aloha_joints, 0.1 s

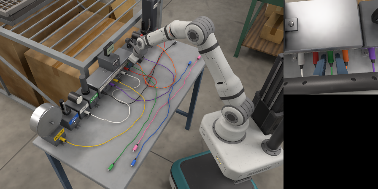R joints 60 36 95 12 25 -22, 403 -567 886, 28 -32 -90, -74 -67 1, 22. Torso joints 431. Base. Camera 711 588 1956, -21 -63 -75, -95 31 0
[1.056, 0.627, 1.660, 0.207, 0.431, -0.387, 0.20, 0.431, 0.000, 0.000, 0.000]

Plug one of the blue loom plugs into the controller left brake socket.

[1.056, 0.597, 1.677, 0.185, 0.441, -0.351, 0.20, 0.431, 0.000, 0.000, 0.001]
